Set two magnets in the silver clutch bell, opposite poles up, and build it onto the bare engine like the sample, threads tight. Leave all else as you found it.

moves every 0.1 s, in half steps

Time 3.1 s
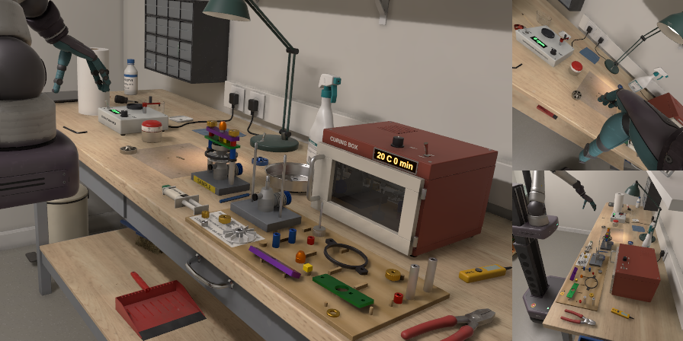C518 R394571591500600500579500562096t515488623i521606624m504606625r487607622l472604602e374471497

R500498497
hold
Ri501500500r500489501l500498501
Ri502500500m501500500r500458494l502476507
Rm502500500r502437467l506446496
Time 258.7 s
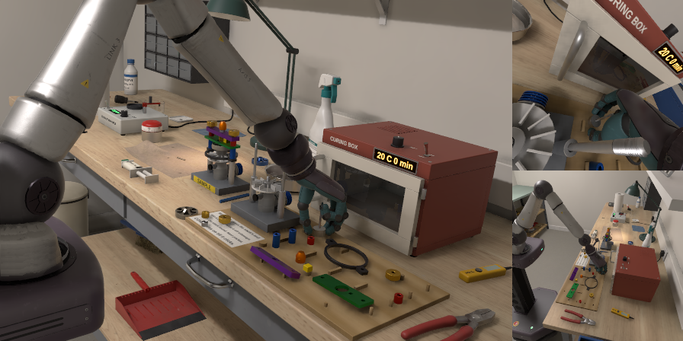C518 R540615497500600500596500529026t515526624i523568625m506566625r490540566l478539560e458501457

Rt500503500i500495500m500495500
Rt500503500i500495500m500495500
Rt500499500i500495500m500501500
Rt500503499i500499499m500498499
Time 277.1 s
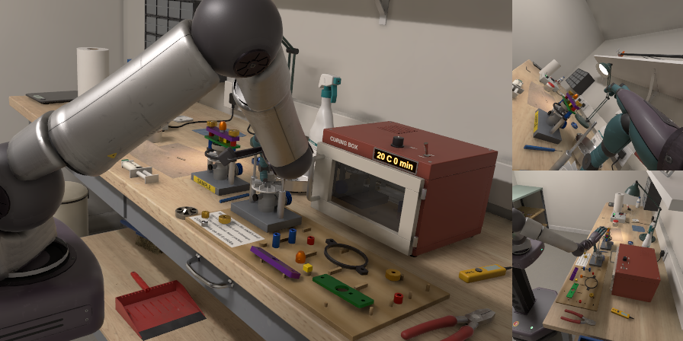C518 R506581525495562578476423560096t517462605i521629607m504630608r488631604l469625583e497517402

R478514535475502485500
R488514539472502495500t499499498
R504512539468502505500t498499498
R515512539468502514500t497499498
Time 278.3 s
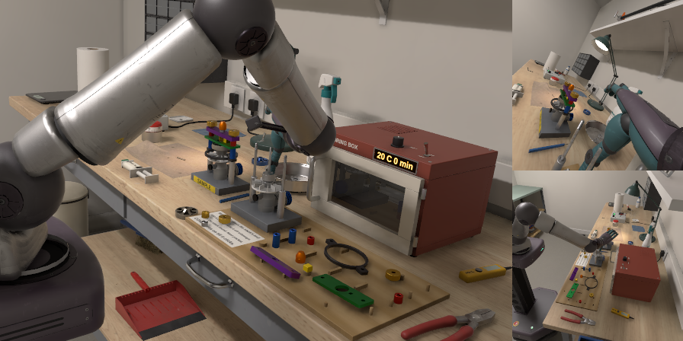C518 R515585534475574562498436577096t511470610i521629607m504630608r488631604l469625583e495515418

R520490464517500508500t498488489
Rt503489490
Rt504493494
R500498497501500501500t504493494
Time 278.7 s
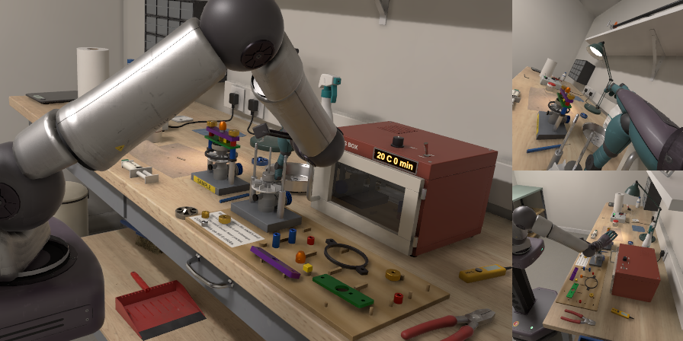C518 R517583530473570566499431573096t511463605i521629607m504630608r488631604l469625583e497517414

Rt504493494
Rt504493494
R496498496t504493494
R492494485510502498500t504493494
R489490473521502492500t505493494e507510466
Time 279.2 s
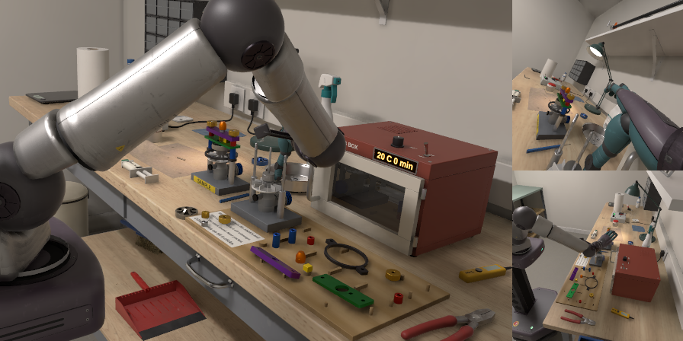C518 R517583530473569567499430572096t512463605i521629607m504630608r488631604l469625583e498518414

R482486464529504486500
R473486461530504479500
R464488466527504474500t506494494
R457492476520504470500
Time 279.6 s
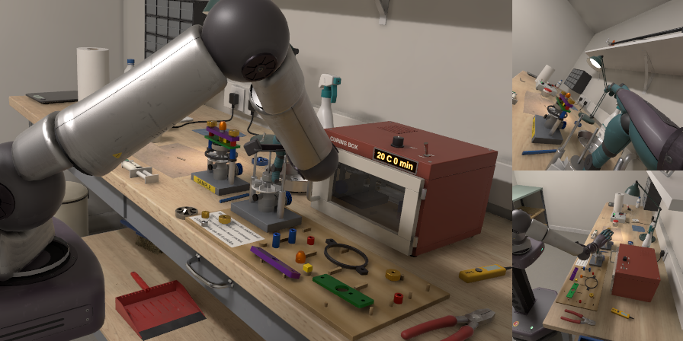C518 R514581525480561577492421560096t513463605i521629607m504630608r488631604l469625583e499519406

R451496487512504467500
R450502500503504465500t504494494
R457506514495504468500t502494494
R464510524486504474500t500494494
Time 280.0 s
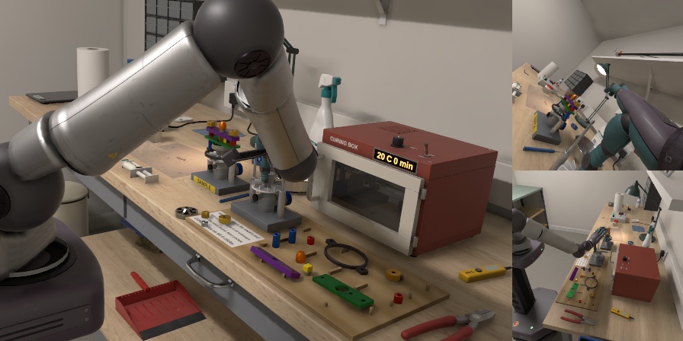C518 R508581524493560579478421558096t518462605i521629607m504630608r488631604l469625583e497517403

R474512531478502482500
R484514537473502491500t498495494
R497514538469502501500t497495494
R510512539468502508500t497495494
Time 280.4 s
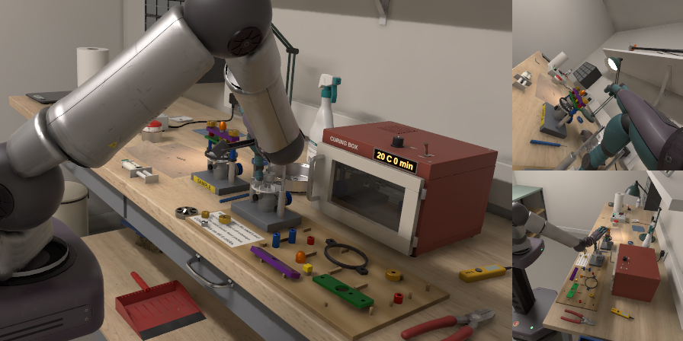C518 R504584529498571570474432568096t518462605i521629607m504630608r488631604l469625583e493512409

R522510535469502518500t496495494
R532508530474504525500
R540504521480502530500t494495495
R549502513487502534500t492495495
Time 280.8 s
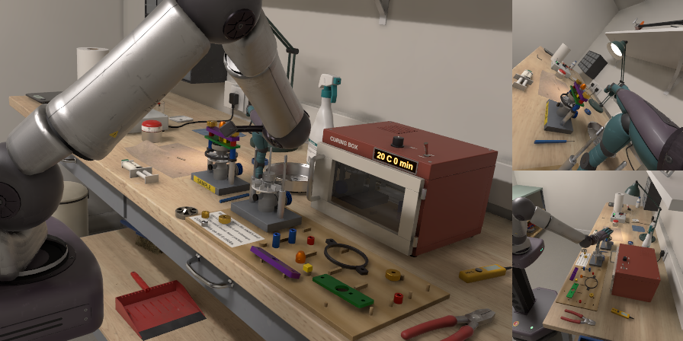C518 R507586534490580559484440578096t521462605i521629607m504630608r488631604l469625583e491510418

R559496501497500535500t490495495
R568492489507500534500
R555494486508498524500t491493492
Rt494491490
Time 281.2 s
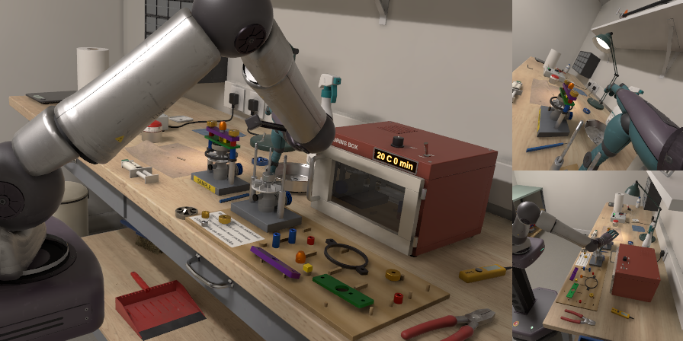C518 R516585536476576560497438578096t513464606i521629607m504630608r488631604l469625583e495515420

Rt499495495
Rt502499500
R499498499500500500500t503500501
hold
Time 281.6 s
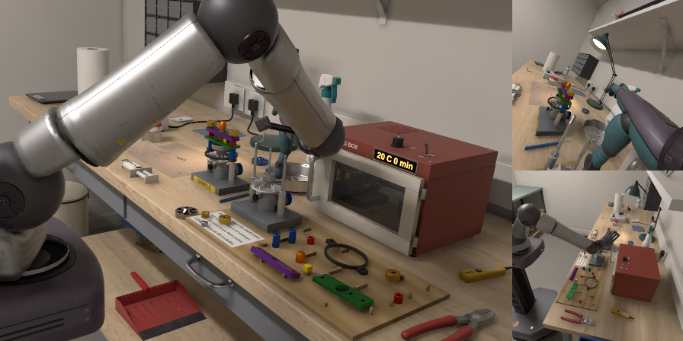C518 R517585534474575560498437578096t514463605i521629607m504630608r488631604l469625583e496516420

Rt501501501
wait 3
R495496490504500501500
R494494480507500504500
R493490469516500504500
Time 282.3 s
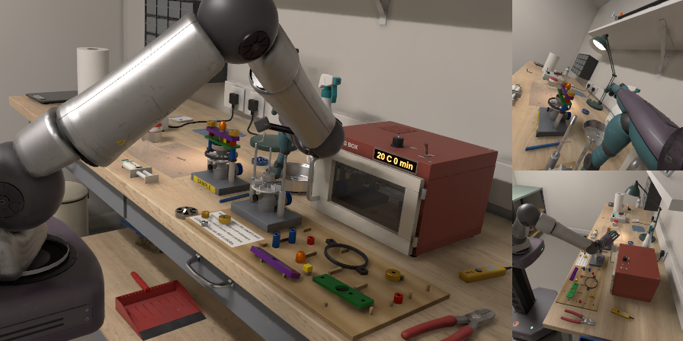C518 R517585534473574561498436577096t515464606i521629607m504630608r488631604l469625583e496516419

R494488459523502502500
R490486455530502495500t502498499
R484484452532504489500t504496498
R473484458532504481500t506496497e507512446
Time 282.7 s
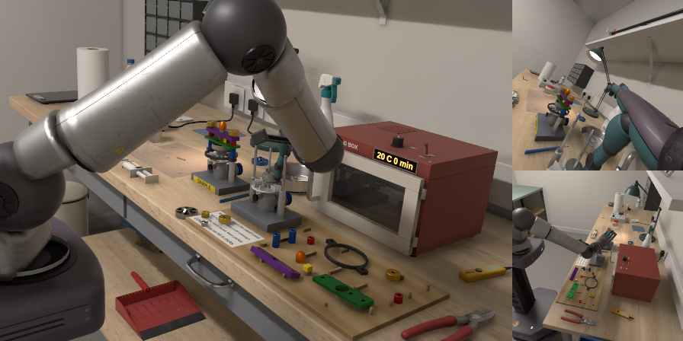C518 R516583528475565571497426567096t510466608i521629607m504630608r488631604l469625583e498519411

R465486464527504474500t507496497e501508452
R457492476520502470500t505499499
R453498486513502466500t505499500
R452502499505502466500
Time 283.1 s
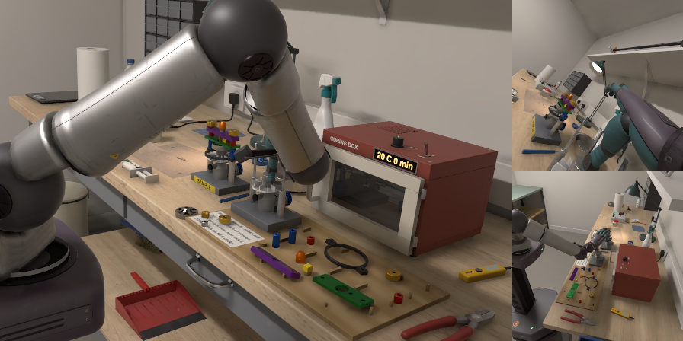C518 R511581523486559579486419557096t515462605i521629607m504630608r488631604l469625583e498519404

R455506510498502468500t502500500
R463508522488502472500
R471512531479502478500t499501500
R484514537473504488500t498501501
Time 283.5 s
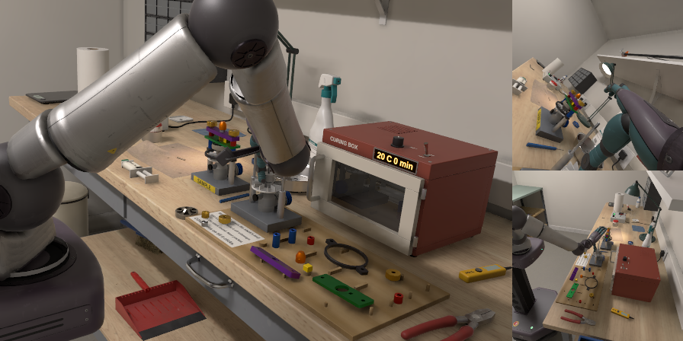C518 R505582526496564577474425561096t519462605i521629607m504630608r488631604l469625583e495515405

R496514540469504498500t497501501
R508512538468504508500t497501501
R520510538469502518500t496501500
R529508530474502525500t494501500
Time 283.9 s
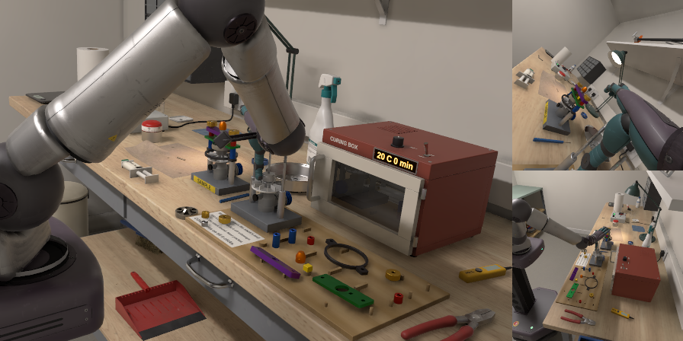C518 R505585531497575566476435572096t519463606i521629607m504630608r488631604l469625583e491510413

R538506524477502530500
R544502511485502533500t491502501
R548498501493500534500t490500499
R545494487502500532500t491498497
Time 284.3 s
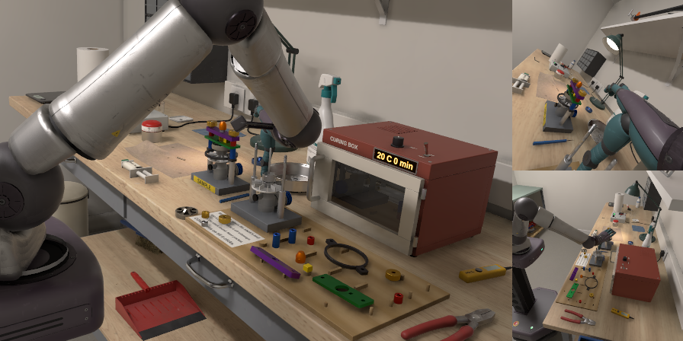C518 R511586535483580557490441580096t516468610i521629607m504630608r488631604l469625583e492511420

R539492476511500527500t493495495
R530488465519502521500t495493494
R523486458526502513500t497491493
R507482454530502503500t501492494
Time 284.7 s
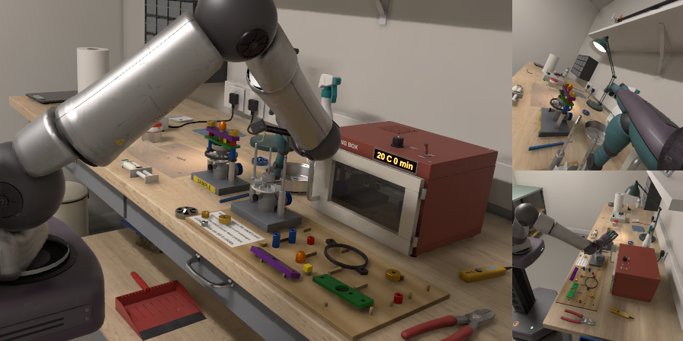C518 R516584532473572564498434575096t508464606i521629607m504630608r488631604l469625583e496516417

R496482455534502493500t503495496
R482484458532502483500t503497497
R472486463530502476500t505497497e505512450
R462490470525502471500t505497497
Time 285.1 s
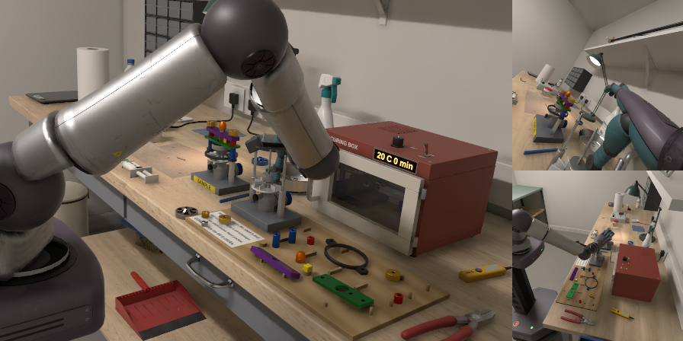C518 R515582525478562576494422562096t511463605i521629607m504630608r488631604l469625583e498519407

R456494480517502467500t505497497
R454500493509502464500t505497497
R453504506500502465500t504497497
R461508518491504469500t503497497
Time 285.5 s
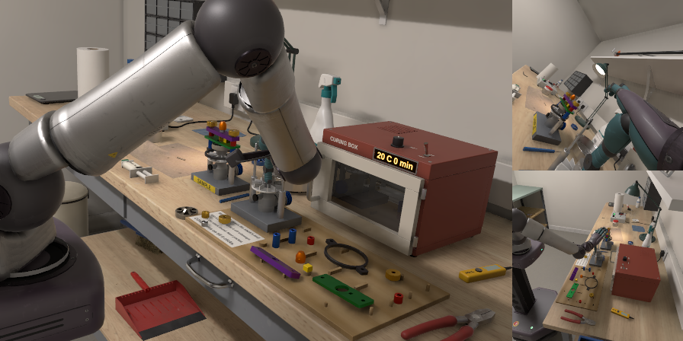C518 R509581523491560580480420557096t515463605i521629607m504630608r488631604l469625583e497517404

R466510528484502476500
R477514536475502485500
R490514540470502494500
R504514539468502505500t499498497
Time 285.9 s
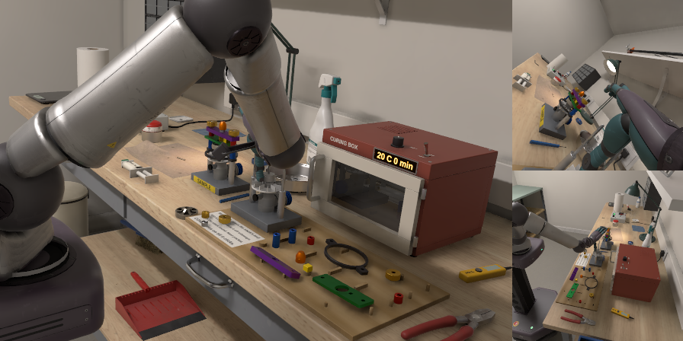C518 R504584528498569572473430566096t518462605i521629607m504630608r488631604l469625583e493512408

R515512539468504514500
R527510533471504522500t496498498
R535506527474504528500
R543504516483502533500t493498498
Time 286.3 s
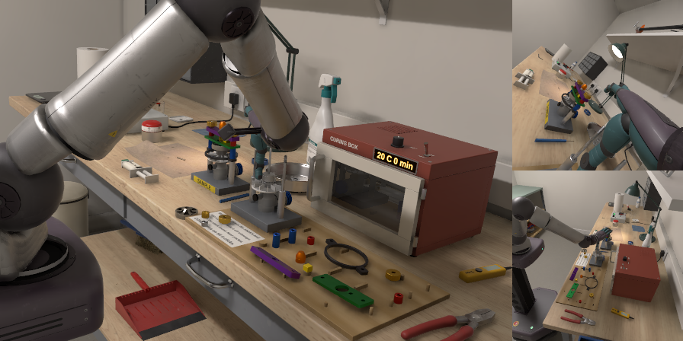C518 R506586533493579561480439577096t521462605i521629607m504630608r488631604l469625583e490509417

R547500506490500534500t491498498
R551496493500500533500t489498497
R546494480508500529500t489496495
R539490468518500522500t491493492
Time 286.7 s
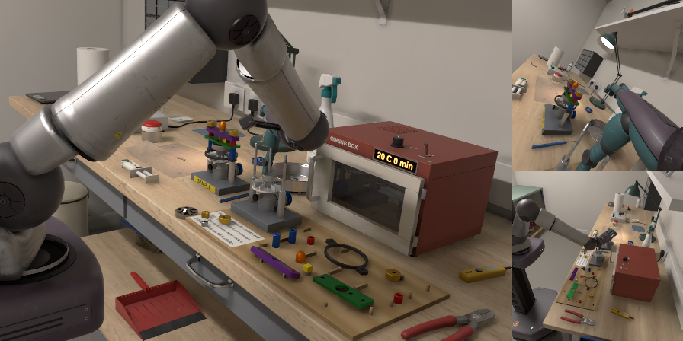C518 R512586535477578558495439579096t519469610i521629607m504630608r488631604l469625583e493513421

R531486461522500515500t493490491
R523490464517500508500t495487488
Rt500485487
Rt503491492
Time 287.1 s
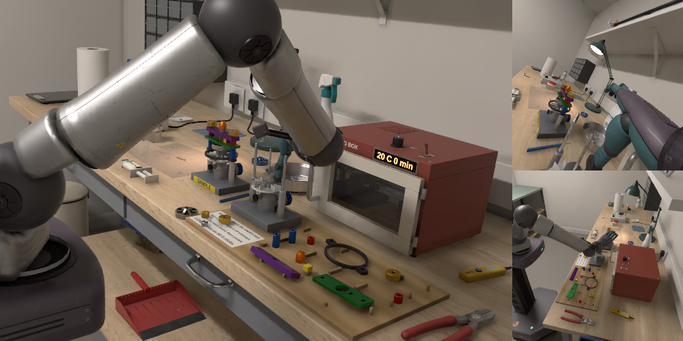C518 R517584530473570566499432573096t510463604i521629607m504630608r488631604l469625583e497517416

Rt504496497
R499498499t504496498
Rt504497498
R496498496503500500500
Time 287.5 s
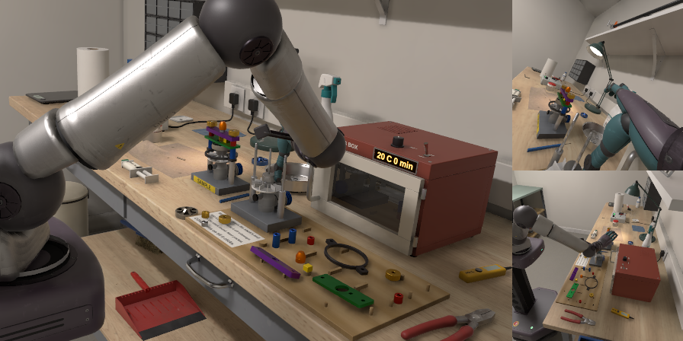C518 R517584530472570566499431573096t512463606i521629607m504630608r488631604l469625583e497517415

R494494486511502497500t504498497
R491490472522502494500
R483486462528504488500t505498498
R473486461529504481500t506498499
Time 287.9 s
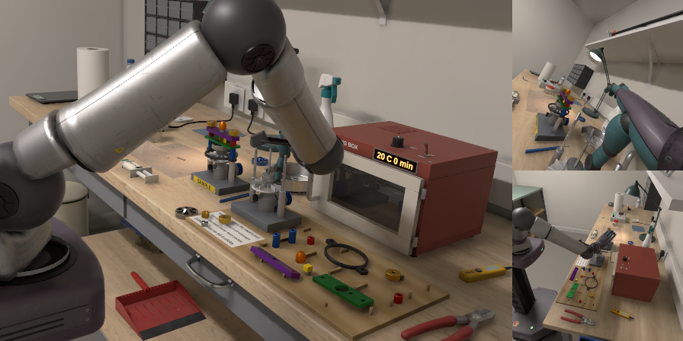C518 R516583527475565572497425566096t512463605i521629607m504630608r488631604l469625583e498518411

R462488467526504472500e500504456
R455492477520504467500
R452496490513502466500t504498499
R453502500505502466500
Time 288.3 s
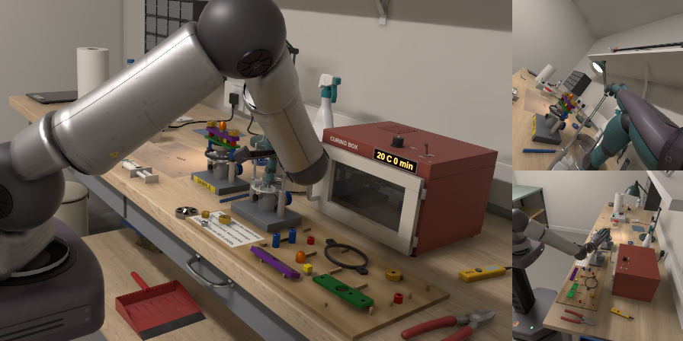C518 R511581523486559579485420557096t517462605i521629607m504630608r488631604l469625583e497518405

R458506513496502469500
R464510521486504474500
R474512531478504482500t498499498
R484514537471502490500t497499498
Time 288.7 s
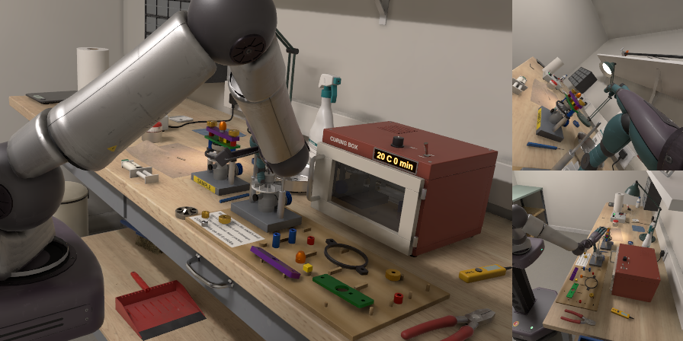C518 R506583525496563577475424560096t519462605i521629607m504630608r488631604l469625583e494514406

R497514538467502500500
R510512539468502508500t497499499
R522510535469502518500t496499499
R531508532474502525500
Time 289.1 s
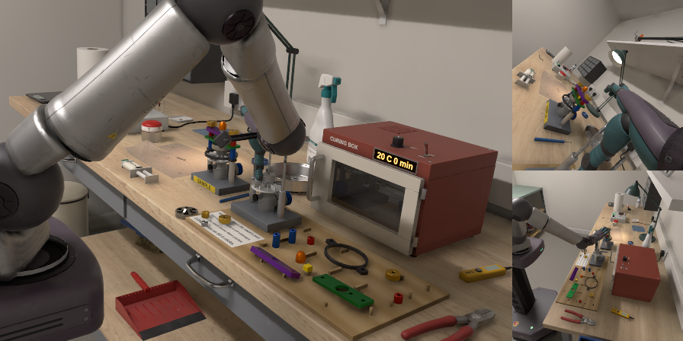C518 R505586532495577564477437574096t520462605i521629607m504630608r488631604l469625583e491510415

R540504521480502530500t493500499
R549502513487502534500t491500499
R559496501497502535500t489499498
R565494492507500534500t490496495
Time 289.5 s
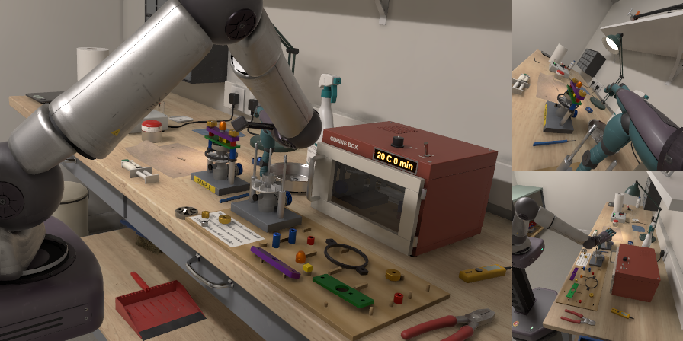C518 R511586536482580557491441580096t517467609i521629607m504630608r488631604l469625583e492511421

R551494487508500524500t494494494
R532496486506500514500t496492493
Rt502498500
Rt504500501
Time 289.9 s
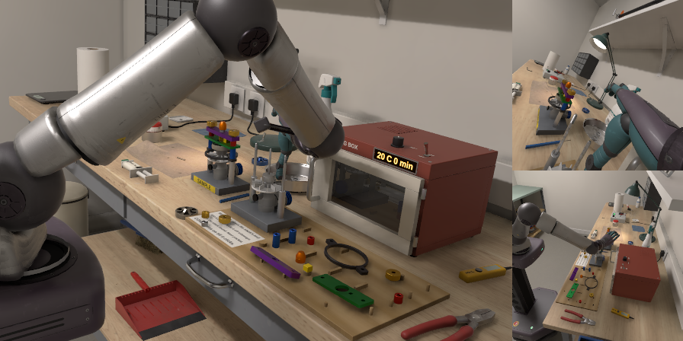C518 R517586534474575560498437578096t511463605i521629607m504630608r488631604l469625583e496515421

hold
hold
hold
R497496492503498503500
R495494485506498503500
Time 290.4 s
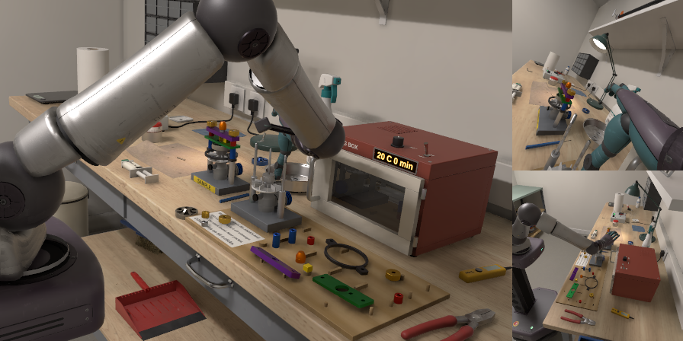C518 R517586534473575560498437577096t515463606i521629607m504630608r488631604l469625583e496515421

R494492475513500504500
R493488466520502502500
R492486462525502499500
R490486461528502493500t503499500
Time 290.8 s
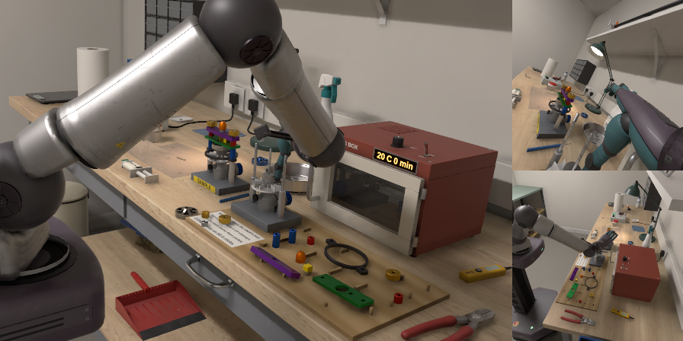C518 R517584530473569567498430572096t511465607i521629607m504630608r488631604l469625583e497517415

R483486462528502488500t505498499
R476488467526502484500
R469490471523504478500t506499500
R464492477519504474500t506500500
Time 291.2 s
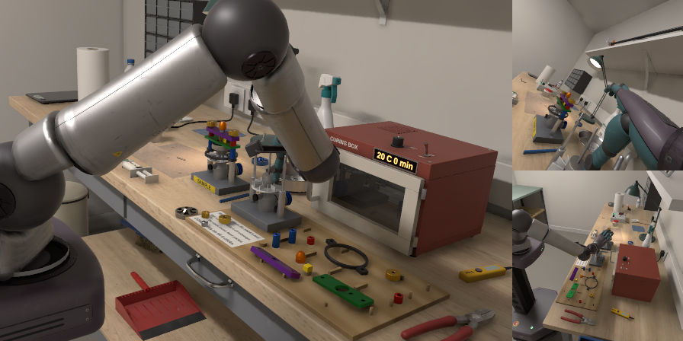C518 R514582525479561577492421561096t513463606i521629607m504630608r488631604l469625583e499519407

R460496487513504471500t506500500e492492479
R456500494506502470500t506500500
R448504503499502469500
R445508506492502471500
